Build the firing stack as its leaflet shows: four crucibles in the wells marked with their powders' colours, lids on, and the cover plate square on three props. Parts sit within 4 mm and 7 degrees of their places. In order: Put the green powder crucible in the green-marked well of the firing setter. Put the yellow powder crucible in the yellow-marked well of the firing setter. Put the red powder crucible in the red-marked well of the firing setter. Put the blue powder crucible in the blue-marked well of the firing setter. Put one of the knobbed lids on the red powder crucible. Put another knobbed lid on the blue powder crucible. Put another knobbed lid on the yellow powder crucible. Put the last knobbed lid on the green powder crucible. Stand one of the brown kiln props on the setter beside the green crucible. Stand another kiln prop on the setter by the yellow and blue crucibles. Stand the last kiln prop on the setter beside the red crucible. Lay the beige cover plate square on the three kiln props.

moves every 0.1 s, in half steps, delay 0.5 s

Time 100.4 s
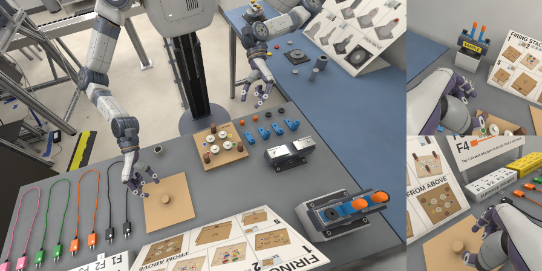C557 R437648296562567459445500417023t515520624i515574626m507543574r491540565l478539559e369617402 L526618356448559438424500565021t515478624i515428626m506457574r490460566l478461559e591604459

hold
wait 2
R523510486t500498500i500502500
R545522472e549512473
R553538466e559516473
R538546472e551516483
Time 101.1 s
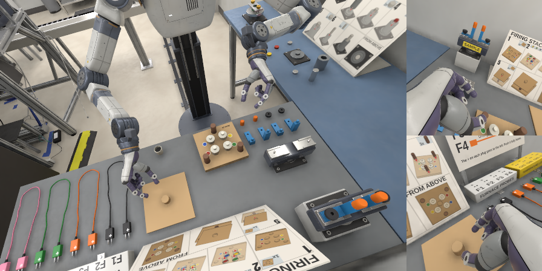C557 R437649296562567459445500417023t515520624i515574626m507543574r491540565l478539559e369617402 L526618356448559438424500565021t515478624i515428626m506457574r490460566l478461559e591604459

R521546486e538516495
R507536496
R500520500
R500508500
hold
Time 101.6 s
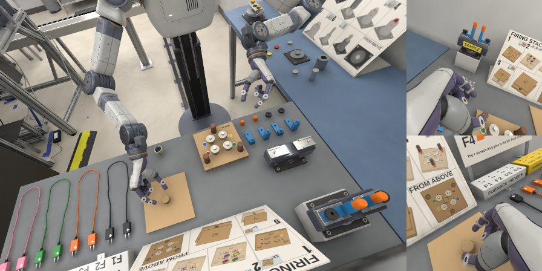C557 R445654291562567459445500417026t515519624i515575626m507543574r491540565l478539559e376619398 L526618356448559438424500565021t515478624i515428626m506457574r490460566l478461559e591604459

hold
hold
hold
hold
R498500500
